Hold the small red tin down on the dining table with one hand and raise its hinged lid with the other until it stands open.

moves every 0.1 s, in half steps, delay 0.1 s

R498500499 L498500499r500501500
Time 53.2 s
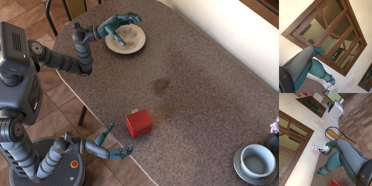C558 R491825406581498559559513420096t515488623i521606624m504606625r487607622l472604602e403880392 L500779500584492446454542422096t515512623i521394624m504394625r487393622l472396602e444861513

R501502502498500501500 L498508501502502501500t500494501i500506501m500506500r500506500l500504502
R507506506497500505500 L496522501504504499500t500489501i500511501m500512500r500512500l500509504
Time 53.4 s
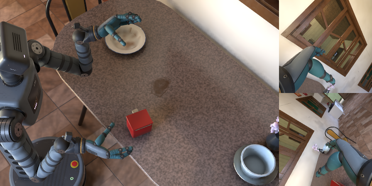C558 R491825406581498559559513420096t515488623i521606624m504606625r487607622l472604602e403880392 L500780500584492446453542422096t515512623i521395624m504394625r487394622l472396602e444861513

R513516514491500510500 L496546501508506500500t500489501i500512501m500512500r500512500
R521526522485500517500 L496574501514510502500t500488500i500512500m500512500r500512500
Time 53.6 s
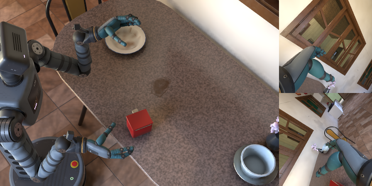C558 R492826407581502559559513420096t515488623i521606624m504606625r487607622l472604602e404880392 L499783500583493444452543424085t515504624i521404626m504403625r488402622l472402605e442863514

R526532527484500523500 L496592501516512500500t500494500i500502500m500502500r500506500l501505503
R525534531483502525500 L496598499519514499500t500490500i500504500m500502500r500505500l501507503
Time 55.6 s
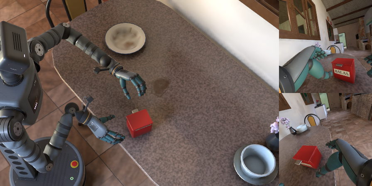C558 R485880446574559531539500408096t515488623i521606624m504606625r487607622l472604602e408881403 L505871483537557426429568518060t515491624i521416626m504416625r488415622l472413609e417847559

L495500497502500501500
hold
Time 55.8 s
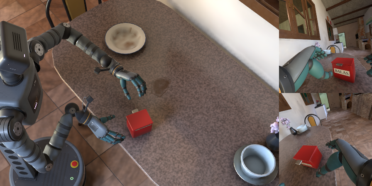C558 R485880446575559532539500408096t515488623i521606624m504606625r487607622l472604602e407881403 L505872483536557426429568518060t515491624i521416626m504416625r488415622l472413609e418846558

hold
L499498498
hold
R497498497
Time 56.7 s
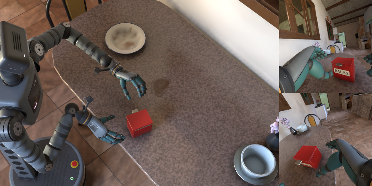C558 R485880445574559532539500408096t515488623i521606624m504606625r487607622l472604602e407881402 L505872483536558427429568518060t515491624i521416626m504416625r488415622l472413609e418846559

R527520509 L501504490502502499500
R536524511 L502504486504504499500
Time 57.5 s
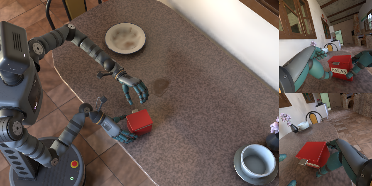C558 R500889451574559532540500408096t515488623i521606624m504606625r487607622l472604602e414879408 L507875476532564430430566528060t515491624i521416626m504416625r488415622l472413609e425845555

R504500501t500508501i500499500m500492500r500492500l500494503 L508506469506504500500
Rt500511501m500488500r500488500l500492504 L509504471504502501500
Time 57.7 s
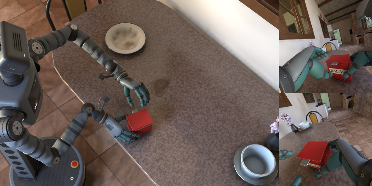C558 R502889451574559532540500408096t515488623i521606624m504606625r487606622l472604603e415878409 L508876473531566431431565532060t515491624i521416626m504416625r488415622l472413609e428845554

Rt500512501i500501500m500488500r500488500 L509502473
Rt500504501i500493502m500499500r500496500 L507500475
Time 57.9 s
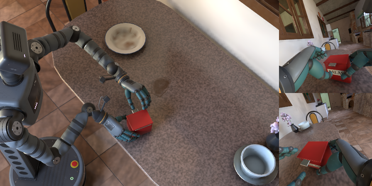C558 R502889452574559532540500408091t515496624i521604624m504598625r488598622l472599605e415878409 L510877470530567432431564533060t515491624i521416626m504416625r488415622l472413609e431845552

Rt500513501i500485502m500499500r500498500l501497502 L506500479
Rt501526500i500480502m500495500r500497500 L504498485
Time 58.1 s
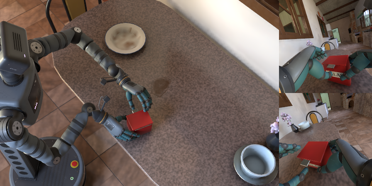C558 R502889452574559532540500408084t515500625i521604625m504594625r488594622l472596606e415878409 L511877467529567432431564533060t515491624i521416626m504416625r488415622l472413609e432846550

Rt502536497i500483501m500492500r500496500 L501498488
Rt501533497i500488501r500494500 L500498492
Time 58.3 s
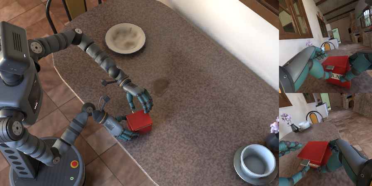C558 R502889452574559532540500408077t515503625i521594626m504594625r487594622l473594608e415878409 L512877466530567432431564533060t515491624i521416626m504416625r488415622l472413609e433846549

Rt501534496i500486501m500491500l499500500
hold
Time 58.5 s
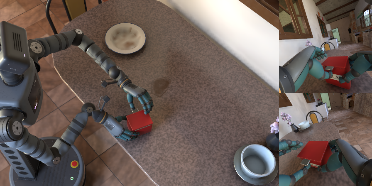C558 R502889452574559533540500408075t516504625i521594626m504594625r487594621l473592608e415878409 L512877465530567432431564533060t515491624i521416626m504416625r488415622l472413609e434846549

Rt501533496
Rt501532497
hold
Rt500531497i500487501
hold
L495498497
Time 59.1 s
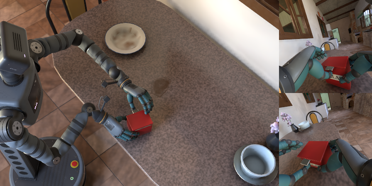C558 R502889452574559532540500408075t516504625i521594626m504594625r487593621l473590609e415878409 L512877465530567432431564533060t515491624i521416626m504416625r488415622l472413609e434846549

hold
Rt500530497i500488501m500492500
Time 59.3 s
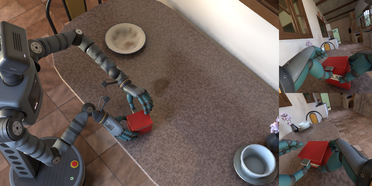C558 R502889452574559532540500408075t516504625i521594626m504594625r487593621l472590609e415878409 L512877465530567432431564533060t515491624i521416626m504416625r488415622l472413609e434846549

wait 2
R498500499 L499492498500502500500
Rt500529497 L499482498
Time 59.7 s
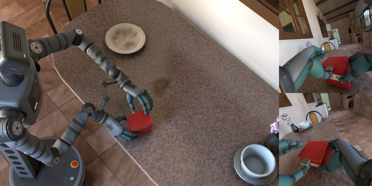C558 R502889452574559532540500408075t515504625i521594626m504594625r487594621l472590609e415878409 L512877465530567432431564533060t515491624i521416626m504416625r488415622l472413609e433846549

L499468496502502501500
L500454492
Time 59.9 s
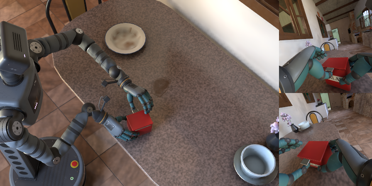C558 R502889452574559532540500408075t516504625i521594626m504594625r487594621l472591609e415878409 L512875465529567432431564534060t515491624i521416626m504416625r488415622l472413609e434845549

Rt499528498i500489501 L504444485504502501500
L506440477506502502500
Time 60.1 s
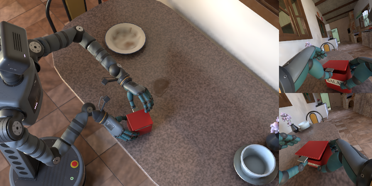C558 R502889452574559532540500408075t516504625i521594626m504594625r487594621l472591609e415878409 L512870464528567432431564535060t515491624i521416626m504416625r488415622l472413609e436841550

Rt499526498i500490501 L510440468506500502500
Rm501493500 L511446459504500501500
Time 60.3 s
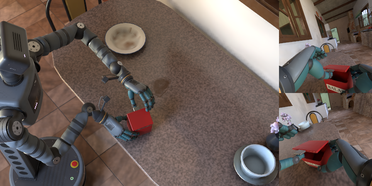C558 R502889452574559532540500408075t516504625i521594626m504594625r487594621l472591609e415878409 L513864462528569433431563536060t515491624i521416626m504416625r488415622l472413609e439835550

Rt499525498 L514452452504500501500
L518460447506500502500t501499501
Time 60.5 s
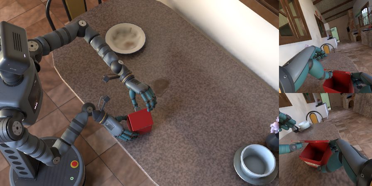C558 R502889452574559532540500408075t516504625i521594626m504594625r487594621l472591609e415878409 L515858458527570434431562537060t515491624i521416626m504416625r488415622l472413609e442829548

Rm500493500 L521470443506500502500
L519480443504500501500
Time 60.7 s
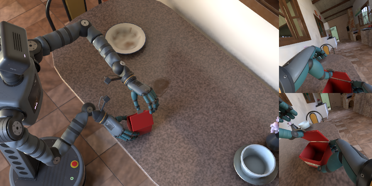C558 R502889452574559532540500408075t516504625i521594626m504594625r487594621l472591609e415878409 L517854452527572436430560538060t515491624i521416626m504416625r488415622l472413609e446825543

L515488448504500501500t500499500
R496500499 L513496458
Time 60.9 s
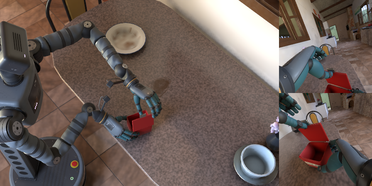C558 R502889452574559532540500408075t516504625i521594626m504594625r487593621l472591609e415878409 L519851446526573437430559539060t515491625i521416626m504416625r488415622l472413609e450822538

L509498471502500501500t500500499
Rt498524499i500491501r501494501 L505500483
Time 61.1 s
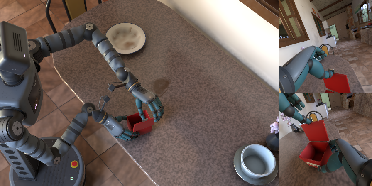C558 R502889452574559532540500408075t516504625i521594626m504594625r487593621l472591609e415878409 L521851441526574438430559540060t515490625i521416626m504416625r488415622l472413609e453820534

hold
L497500497
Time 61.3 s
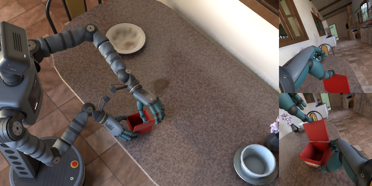C558 R502889452574559532540500408075t516504625i521594626m504594625r488594621l472591609e415878409 L522851439525574438429558541060t515491624i521416626m504416625r488415622l472413609e454820532

hold
Rt498526498r500495500
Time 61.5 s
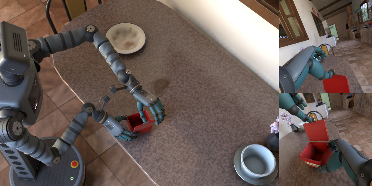C558 R502889452574559532540500408075t516504625i521594626m504594625r488594622l472591609e415878409 L522851439525574438429558541060t515491624i521416626m504416625r488415622l472413609e454820532

Rt499521499i500493501m500494500r500496500l500501500 Lt500503500i500497500m500497500r500498500l500498500
Rt499507500i500498500m500498500r500499500 L496498509t500508500i500492500m500492500r500492500l500494499
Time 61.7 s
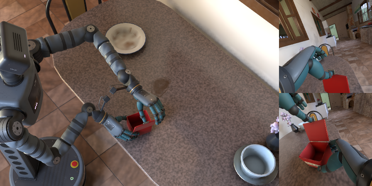C558 R502889452574559532540500408075t516504625i521594626m504594625r488594622l472591609e415878409 L522851439526574438429558541060t515491624i521416626m504416625r488415622l472413609e454820532

Rt500499500i500501500m500501500r500501500 L494494523t500513500i500487500m500487500r500488500l500490497
Rt500499500i500501500m500501500r500501500l500501500 L491488543t500515500i500485500m500484500r500487500l500488495
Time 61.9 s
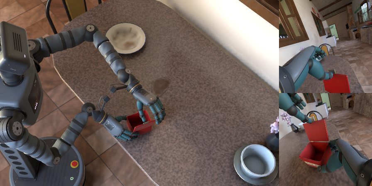C558 R502889452574559532540500408077t516503625i521595625m504594625r488594622l472591608e415878409 L522851441526574438429558540071t515496624i521410626m504410625r488409622l472408608e454820532

Rt500498500i500502500m500502500r500502500l500502499 L491484560t500514499i500489499m500486500r500489500l500489494
Rt500498500i500502500m500503500r500503500l500502499 L494482571i500493499r500493500
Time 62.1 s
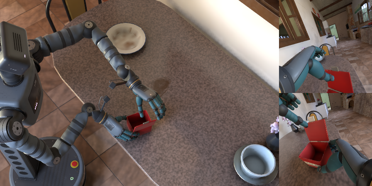C558 R502889452574559532540500408080t516502625i521596625m504595625r488595622l472592608e415878409 L521849446526574438429558540092t515507624i521399626m504399626r488401622l472401605e452818536

Rt500493500i500502501m500506500r500506500l500507497 L498480572i500496499r500494500
Rt500488499i500508499m500510500r500509500l500510496 L500478564
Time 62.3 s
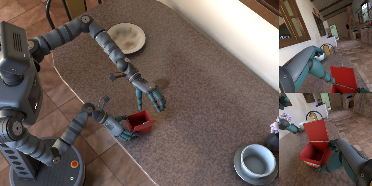C558 R502889452574559532540500408083t516500625i521598625m504597625r488597622l473591609e415878409 L521847455526574438430558540096t515511623i521395625m504394626r487396622l473399604e449814541

R497498497t499490498i500508498r500509500 L502480554
R489494495i500506498l499508496 L503486538
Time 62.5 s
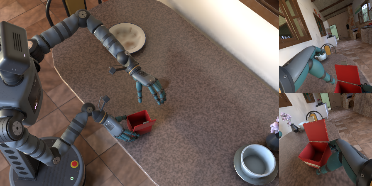C558 R502889452574559532540500408096t516491624i521604625m504604626r488603622l473598605e415878409 L521845462526574438430558540096t515512623i521394624m504394626r487393622l473399604e446809544

R478490490i500503499r500502500 L501492521
R463480482t500499500i500502499 L498496508
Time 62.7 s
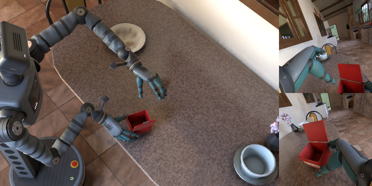C558 R500889451574559532540500408096t515489623i521606624m504606625r488607622l472603603e415879409 L522844465526574438429558540096t515512623i521394624m504394626r487393622l473399604e444806545

R448472476i500499500
R442464475
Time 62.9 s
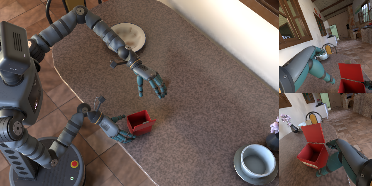C558 R496886449574559532540500408096t515488623i521607624m504606625r488607622l472604602e412879407 L522844466526574438429558540096t515512623i521394624m504394626r487393622l473399604e443805546

R442458477e483504477
R446456478e490502481
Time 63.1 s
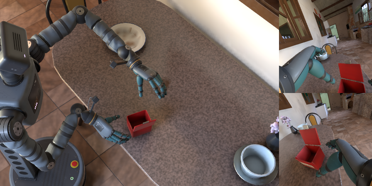C558 R489882447574559532540500408096t515488623i521606624m504606625r488607622l472604602e409881404 L522844466526574438429558540096t515512623i521394624m504394626r487393622l473399604e443805546

R454456480e493502488
R465466485e496500493
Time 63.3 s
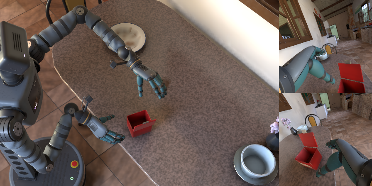C558 R484877444574559532540500408096t515488623i521606624m504606625r488607622l472604602e408881402 L522844466525574438429558540096t515512623i521394624m504394626r487393622l473399604e443805546

R478478490
R489490495
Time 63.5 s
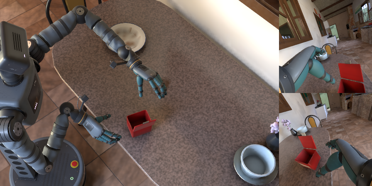C558 R481874443574559532540500408096t515488623i521606624m504606625r488607622l472604602e407881401 L522844466525574438429558541096t515512623i521394624m504394626r487393622l473399604e444805546

hold
hold
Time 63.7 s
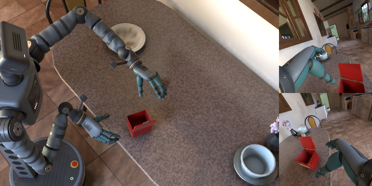C558 R480873443574559532540500408096t515488623i521606624m504606625r488607622l472604602e407881401 L522844466525574438429558541096t515512623i521394624m504394626r487393622l473399604e444805546

hold
hold
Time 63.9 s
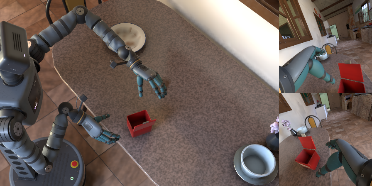C558 R480873443574559532540500408096t515488623i521606624m504606625r488607622l472604602e407881401 L522844466525574438429558540096t515512623i521394624m504394626r487393622l473399604e444805546

hold
hold
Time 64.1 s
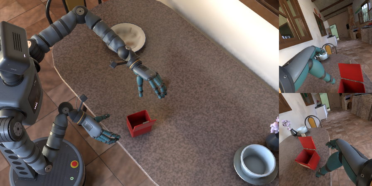C558 R480873443574559532540500408096t515488623i521606624m504606625r488607622l472604602e407881401 L522844466525574438429558540096t515512623i521394624m504394626r487393622l473399604e444805546

hold
hold
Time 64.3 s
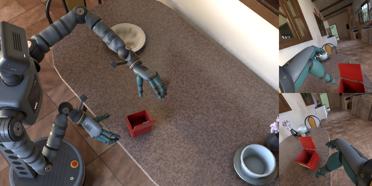C558 R480873443574559532540500408096t515488623i521606624m504606625r488607622l472604602e407881401 L522844466525574438429558540096t515512623i521394624m504394626r487393622l473399604e444805546

done
